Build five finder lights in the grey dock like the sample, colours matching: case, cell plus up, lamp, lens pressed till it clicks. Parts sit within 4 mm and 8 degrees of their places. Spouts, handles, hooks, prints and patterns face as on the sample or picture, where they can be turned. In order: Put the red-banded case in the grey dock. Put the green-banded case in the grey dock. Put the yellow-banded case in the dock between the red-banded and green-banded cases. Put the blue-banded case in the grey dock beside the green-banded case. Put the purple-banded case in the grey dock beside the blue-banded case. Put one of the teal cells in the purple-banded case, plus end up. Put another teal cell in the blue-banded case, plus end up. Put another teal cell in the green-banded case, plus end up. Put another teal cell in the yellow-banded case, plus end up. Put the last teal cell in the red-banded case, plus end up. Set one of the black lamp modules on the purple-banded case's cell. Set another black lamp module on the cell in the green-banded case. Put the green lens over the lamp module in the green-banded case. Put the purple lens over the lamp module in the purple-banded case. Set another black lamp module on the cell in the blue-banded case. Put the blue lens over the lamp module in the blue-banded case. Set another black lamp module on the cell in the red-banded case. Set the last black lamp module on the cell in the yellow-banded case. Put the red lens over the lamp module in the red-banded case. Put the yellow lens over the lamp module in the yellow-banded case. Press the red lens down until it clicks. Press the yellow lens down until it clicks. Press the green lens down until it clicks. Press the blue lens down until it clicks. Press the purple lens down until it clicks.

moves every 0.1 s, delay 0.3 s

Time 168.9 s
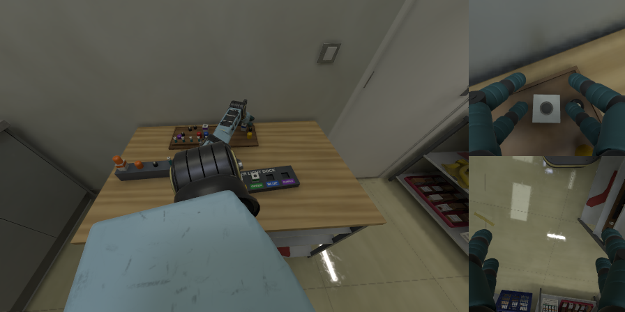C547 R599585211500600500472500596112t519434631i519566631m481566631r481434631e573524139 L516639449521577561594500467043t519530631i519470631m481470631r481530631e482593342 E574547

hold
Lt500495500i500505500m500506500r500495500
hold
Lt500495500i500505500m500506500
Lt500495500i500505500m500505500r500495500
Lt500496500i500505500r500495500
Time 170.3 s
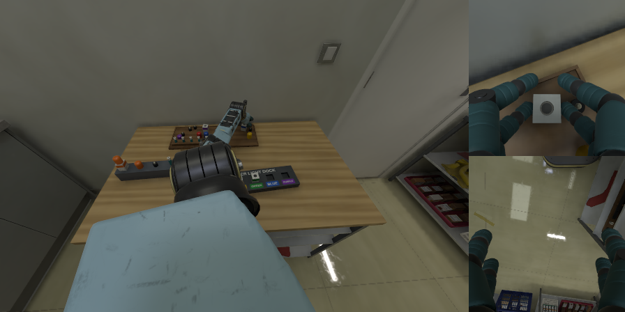C547 R599585211500600500472500596112t519434631i519566631m481566631r481434631e573524139 L516639449521576561594500467021t519520631i519482630m481478631r481522631e483593342 E574547

Lm500503500
L500497499
L500488499
L500477497500501500500m500504499r500497499
L503466485500506500500e483503495
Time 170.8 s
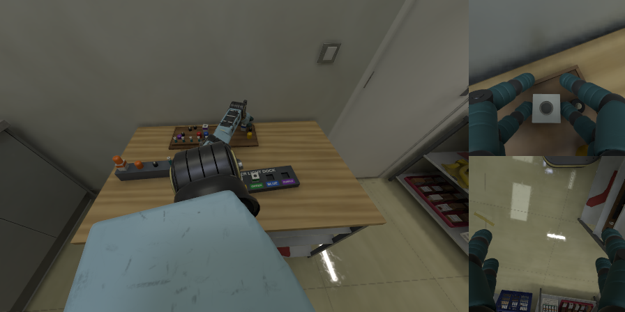C547 R599585211500600500472500596112t519434631i519566631m481566631r481434631e573524139 L516639449521576561594500467025t519521631i519479631m481477631r481522632e483593342 E574547

L507461471500511500500m500504499e475509488
L513465454500516500500m500504499e471516480
L515472443500519500500r500496499
L517481436499521500500m500505499
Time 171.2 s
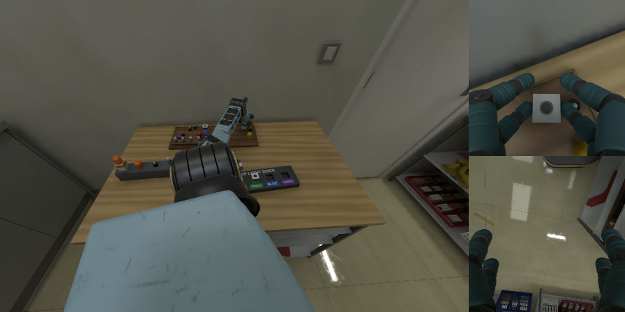C547 R599585211500600500472500596112t519434631i519566631m481566631r481434631e573524139 L516634448522577561594500466025t519521631i519479631m481478632r481522632e480593342 E574547

L518486434499521500500
L518491433499521500500
L518493433499522500500e479514471
L518495432499522499500m500505498r500495498e479511471
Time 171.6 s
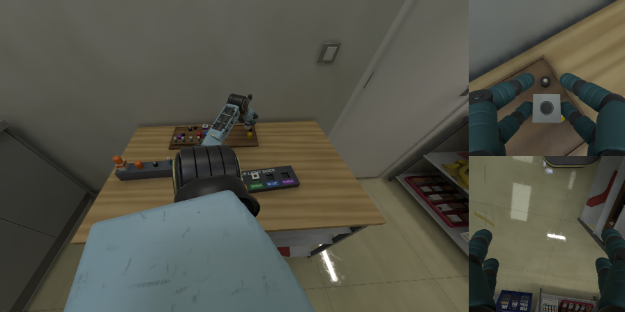C547 R599585211500600500472500596112t519434631i519566631m481566631r481434631e573524139 L521624432533576556586501448025t519521631i519479631m481478631r481522631e471600334 E574547

L519497432499522499500
L519499432499522499500
L519501432499522500500
L519503432499522500500
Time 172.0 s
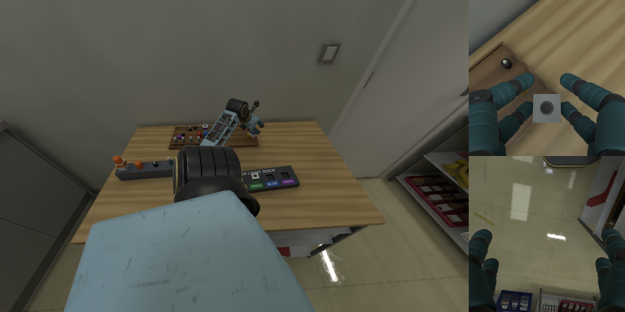C547 R599585211500600500472500596112t519434631i519566631m481566631r481434631e573524139 L528621410545577546571501430025t519521631i519479631m481478631r481522631e464605324 E574547

L519505432499521500500m500506499
L518507433499521499500r500494499e485503475
L518510433499522499500
L517515436499521500500
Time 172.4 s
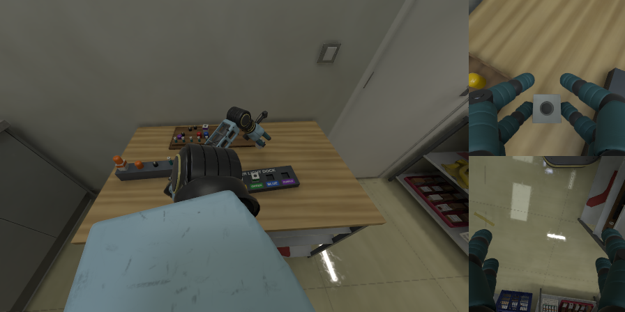C547 R599585211500600500472500596112t519434631i519566631m481566631r481434631e573524140 L534621388554577534552501415025t519521631i519479631m481478631r481522631e459608315 E574547

L516520441499520500500
L512524455499516500500
L507524470499512499500
L503518485
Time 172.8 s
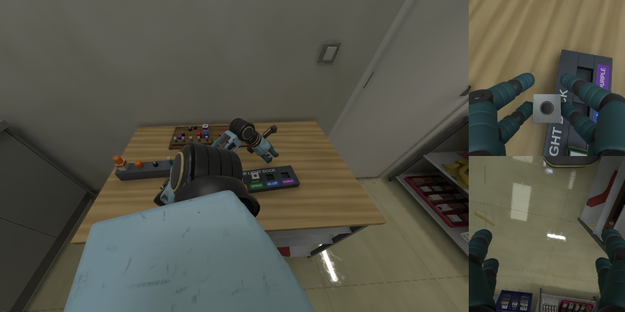C547 R599585211500600500472500596112t519434631i519566631m481566631r481434631e573524140 L541624366561577521531501405025t519521631i519479631m481478631r481522631e454609306 E574547

Lr500493498
Lm500507498
hold
hold
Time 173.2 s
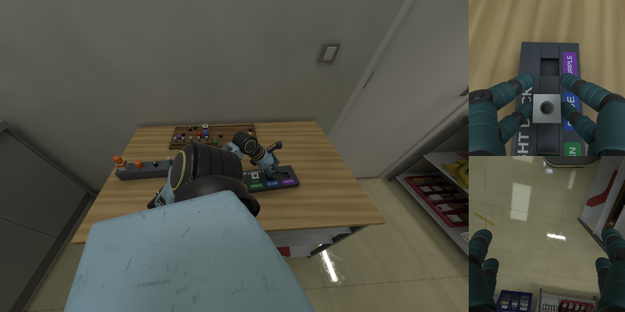C547 R599585211500600500472500596112t519434631i519566631m481566631r481434631e573524140 L544632355563577511516501401025t519521631i519479631m481478631r481522631e452609301 E574547

L499499499
hold
L499500499
L498502499500501500500
L497502499r500493498
hold
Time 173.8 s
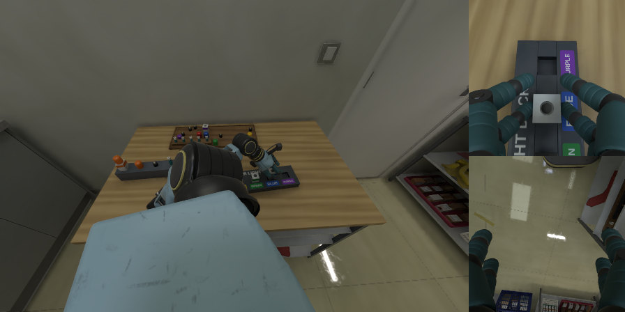C547 R599585211500600500472500596112t519434631i519566631m481566631r481434631e573524140 L544633354564576510516500401025t519521631i519479631m481478631r481522631e452609300 E574547

L498501500r500492498
L499503500m500508498
L499505499
L499507499
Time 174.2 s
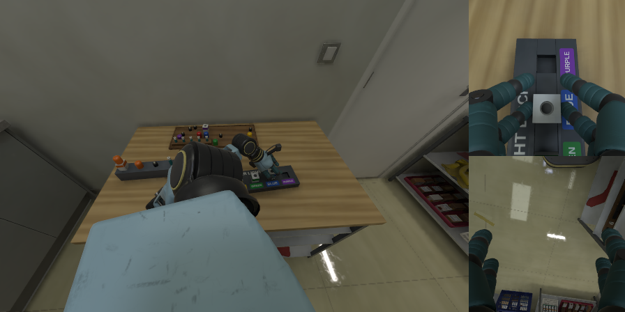C547 R599585211500600500472500596112t519434631i519566631m481566631r481434631e573524140 L544633354564577509515500401025t519521631i519479631m481478631r481522631e452608300 E574547

L499508499
L499509500
L499507500
hold
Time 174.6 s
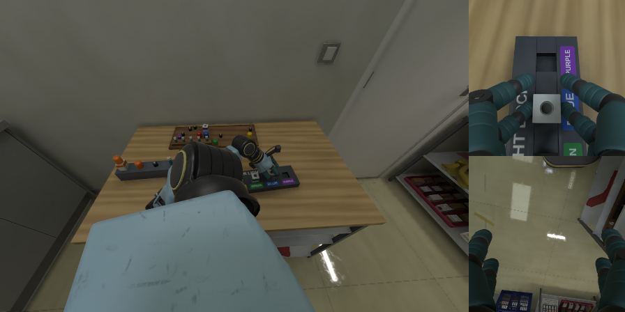C547 R599585211500600500472500596112t519434631i519566631m481566631r481434631e573524140 L543635354564576509515500401025t519521631i519479631m481478631r481522631e452609300 E574547

hold
hold
hold
hold
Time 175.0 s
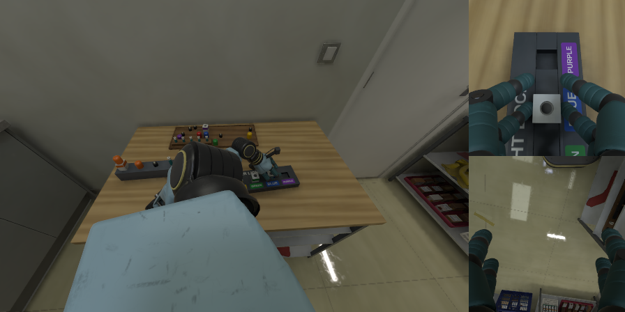C547 R599585211500600500472500596112t519434631i519566631m481566631r481434631e573524140 L543637354564577509515500401025t519521631i519479631m481478631r481522631e452609299 E574547

Lr500491498
L499500500m500509497
hold
hold
Lm500509498
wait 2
Lt500509500i500491500m500499498r500501498
Lm500497498r500503498
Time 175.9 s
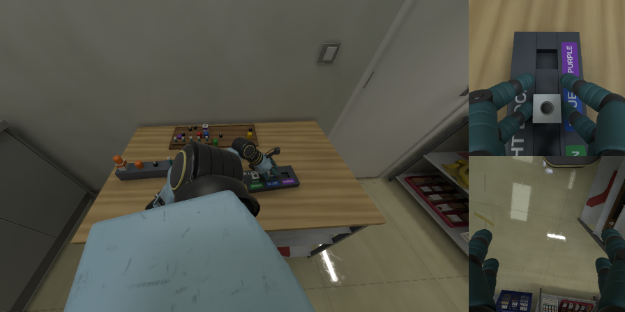C547 R599585211500600500472500596112t519434631i519566631m481566631r481434631e573524140 L543638354564577509515500401025t519521631i519479631m481479631r481522631e452609299 E574547

Lm500496498r500504499
Li500496500m500495499r500504499
Lm500495501r500505501
Lm500495501r500505501
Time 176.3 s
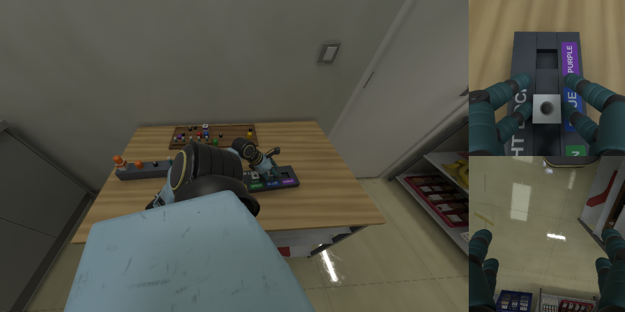C547 R599585211500600500472500596112t519434631i519566631m481566631r481434631e573524140 L543638354564577509515500401037t519528631i519474631m481477630r481523630e452609299 E574547

hold
Lm500498501
hold
hold
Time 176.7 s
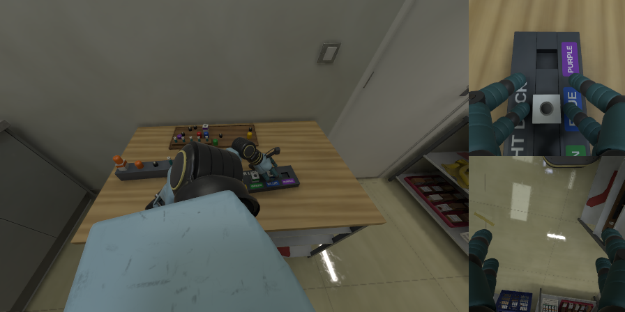C547 R599585211500600500472500596112t519434631i519566631m481566631r481434631e573524140 L543638354564577509515500401043t519530631i519470631m481472630r481528630e452609299 E574547

L499489500
L497479503500499500500
L486474515500494500500
L473477528500488500500
L462483540500483500500
L456488545500481500500
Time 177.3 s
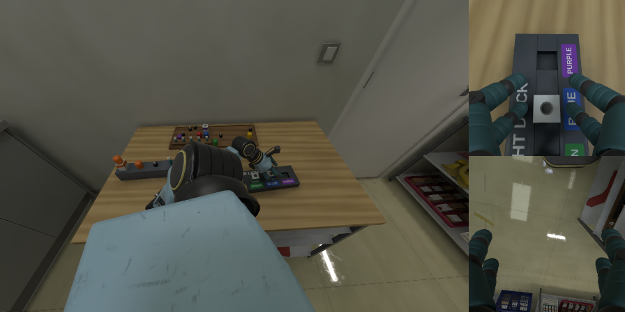C547 R599585211500600500472500596112t519434631i519566631m481566631r481434631e573524140 L543635354564576510515500401043t519530631i519470631m481470631r481530631e452609300 E574547

L454492548500479500500
L453494549501479500500
L453495549501478501500
L453496549501478501500
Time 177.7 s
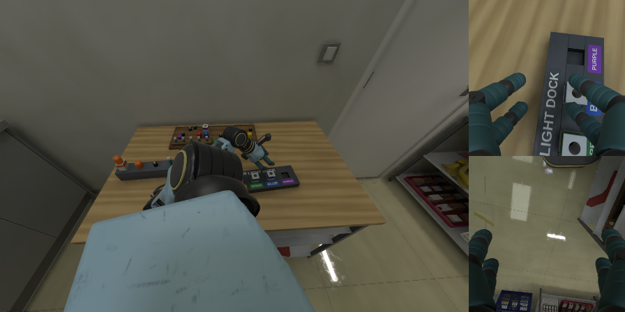C547 R599585211500600500472500596112t519434631i519566631m481566631r481434631e573524140 L533628366561577519530500405044t519530631i519470631m481470631r481530631e450607300 E574547

L453497549501478501500
L453498549500478500500e500496511
L453499549501478500500e500496514
L452499549501478500500
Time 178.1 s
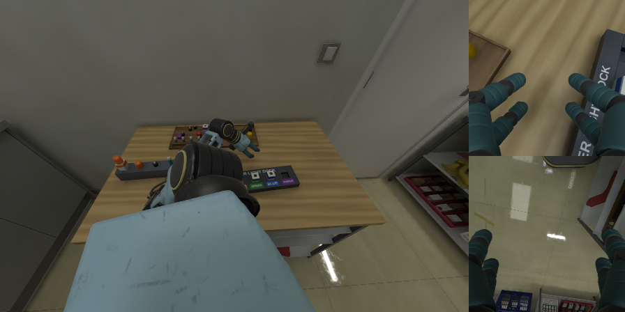C547 R599585211500600500472500596112t519434631i519566631m481566631r481434631e573524140 L518627382555577533552500415044t519530631i519470631m481470631r481530631e450607301 E574547

L452500548501478501500
L452500548501478501500
L453501548501478501500
L453502548501478500500
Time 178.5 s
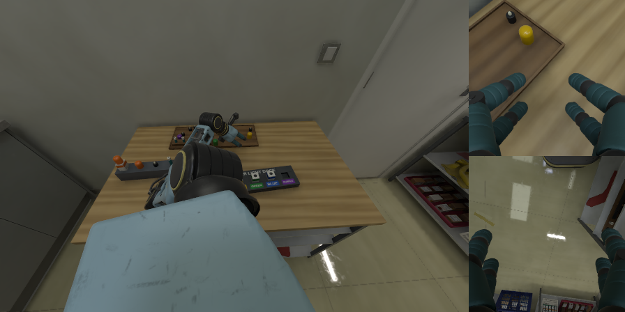C547 R599585211500600500472500596112t519434631i519566631m481566631r481434631e573524140 L502626399546577545571499430044t519530631i519470631m481470631r481530631e450606305 E574547

L453503548500478501500
L453503548500478501500
L452504548501478501500e507486530
L452505548501478501500e508483531
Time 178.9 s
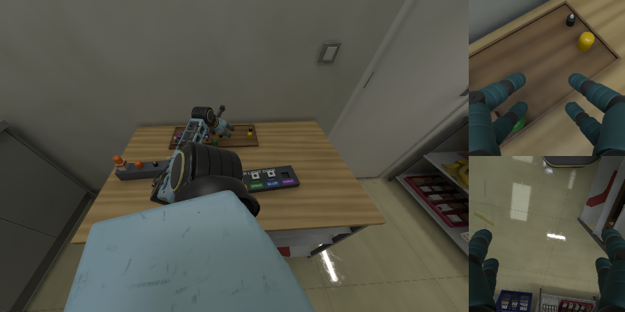C547 R599585211500600500472500596112t519434631i519566631m481566631r481434631e573524140 L487627415533577555586500449044t519530631i519470631m481470631r481530631e452604313 E574547

L453507546501479501500e509481533
L456509543501480501500e512480533
L465511535501483501500e512483528
L474512525501487501500
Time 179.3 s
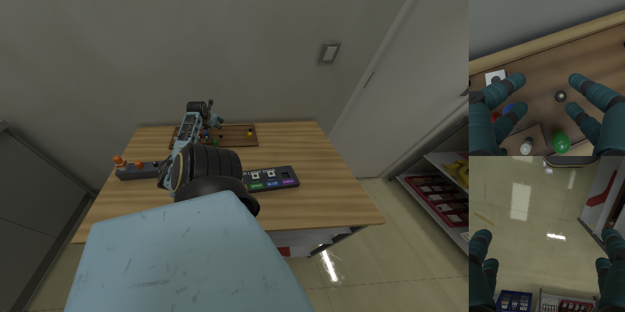C547 R599585211500600500472500596112t519434631i519566631m481566631r481434631e573524139 L471628431519577561596499471044t519530631i519470631m481470631r481530631e454600323 E574547

L485509514
L492505505
hold
hold
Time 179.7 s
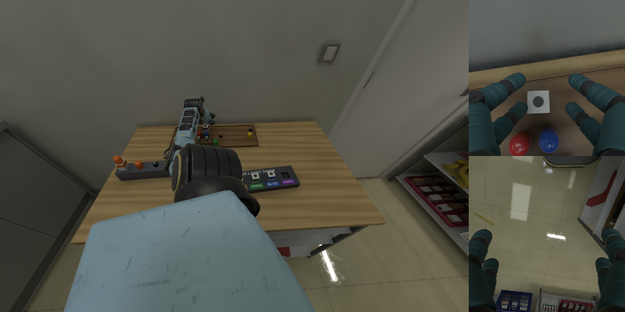C547 R599585211500600500472500596112t519434631i519566631m481566631r481434631e573524139 L458632444507577564600499490044t519530631i519470631m481470631r481530631e458594332 E574547

hold
L500505500500499500500
L500511500
L500515500
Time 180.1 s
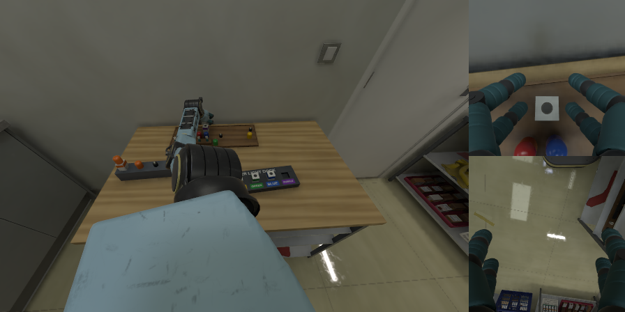C547 R599585211500600500472500596112t519434631i519566631m481566631r481434631e573524139 L456633446504577564600500493044t519530631i519470631m481470631r481530631e459593334 E574547

L499515499
L499510499
hold
L500501499
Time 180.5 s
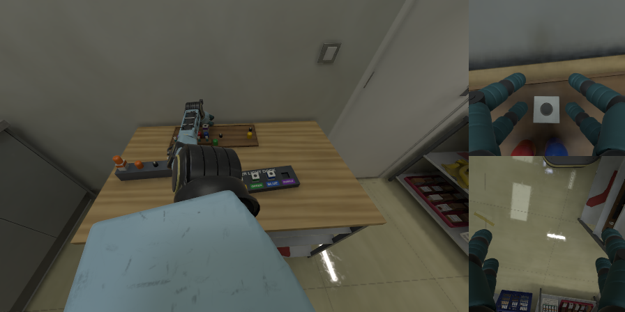C547 R599585211500600500472500596112t519434631i519566631m481566631r481434631e573524139 L456637446504577564600500494044t519530631i519470631m481470631r481530631e460593334 E574547

hold
hold
hold
Lt500495500i500505500m500505500r500495500
hold
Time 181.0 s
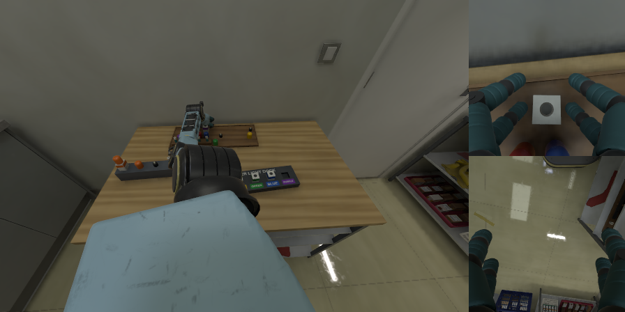C547 R599585211500600500472500596112t519434631i519566631m481566631r481434631e573524139 L457639446504577564600500494044t519530631i519470631m481470631r481530631e460594334 E574547

Lt500495500m500505500
Lt500495500i500504500m500505500r500495500
Lt500495500i500504500m500505500r500495500
Lt500499500i500501500m500502500r500499500
Lt500495499i500508498m500508498r500492498
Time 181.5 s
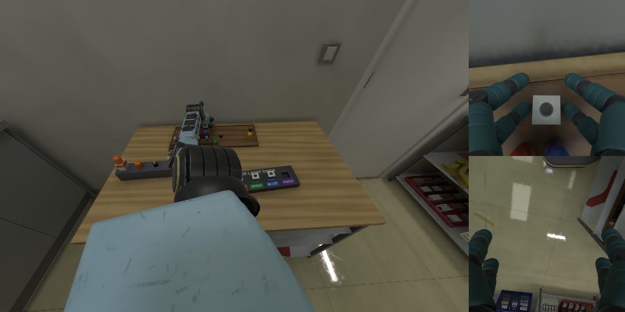C547 R599585211500600500472500596112t519434631i519566631m481566631r481434631e573524139 L457639446504577564600500494035t519526631i519474631m481474631r481526631e460594334 E574547

Lt500491497i500514496m500515495r500486496
Lt500490497i500516495m500517494r500483495
Lt500503501i500497501m500500501r500500501
Li500491503
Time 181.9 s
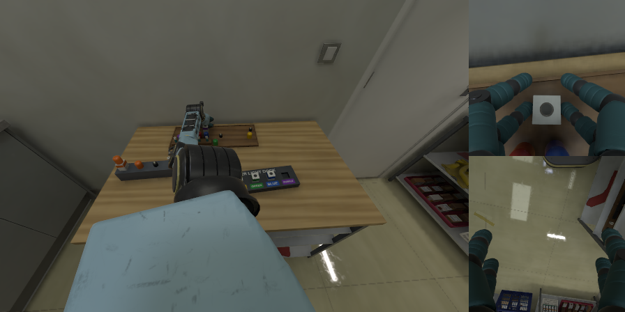C547 R599585211500600500472500596112t519434631i519566631m481566631r481434631e573524139 L457639446504577564600500494027t519522631i519478630m481478631r481523631e460594334 E574547

Lr500499500
Li500495502m500502500
hold
L499497499
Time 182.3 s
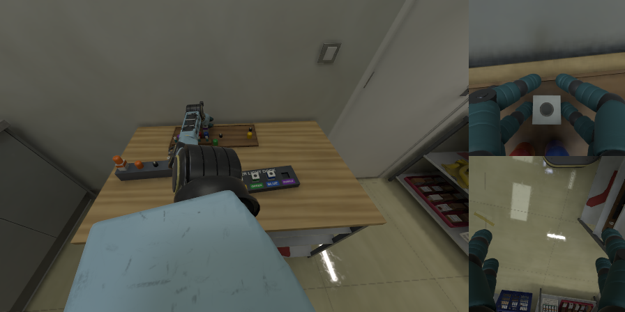C547 R599585211500600500472500596112t519434631i519566631m481566631r481434631e573524139 L457639446504577564600500494018t519519630i519484629m481478631r481522631e460594334 E574547

L499489499m500503499
L500477498r500497499
L507464493500503500500
L515457486500507500500m500503499
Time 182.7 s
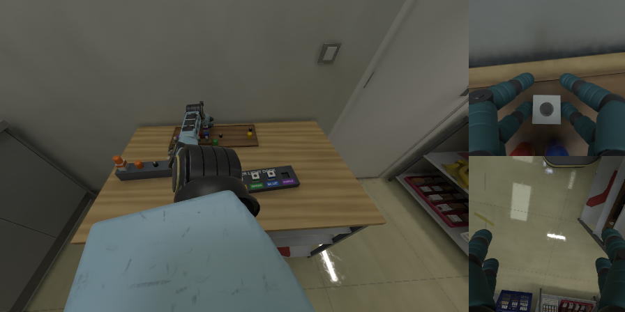C547 R599585211500600500472500596112t519434631i519566631m481566631r481434631e573524139 L456639446504577564600500494025t519521631i519479631m481477632r481522631e460594334 E574547

L527461475500512500500
L538469466500515500500r500496500e487512478
L546478460500517500500m500504499e489514475
L549484458500519500500r500496499e491514475
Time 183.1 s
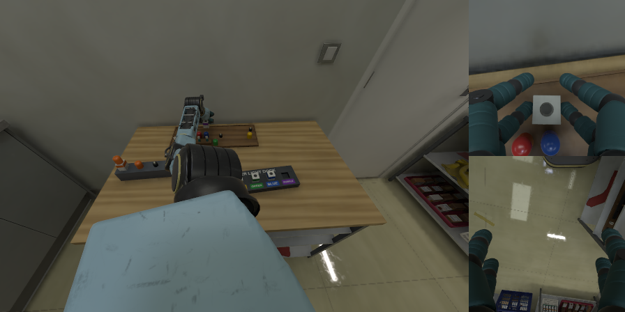C547 R599585211500600500472500596112t519434631i519566631m481566631r481434631e573524139 L459628444506577564599500490026t519521631i519479631m481478631r481522631e458594333 E574547

L550488456500519499500e494513477
L551491456499520499500e495512478
L551493455499519499500r500496499e496511480
L551494455499520499500m500505498e497509482
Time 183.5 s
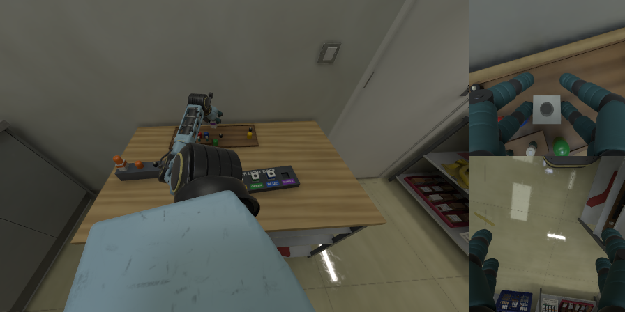C547 R599585211500600500472500596112t519434631i519566631m481566631r481434631e573524139 L474621431517576562596501472026t519521631i519479631m481478631r481522632e454598325 E574547

L551496455499519499500r500495499e498508484
L551496455499520499500
L551498455499519499500
L551499455500520499500m500505499
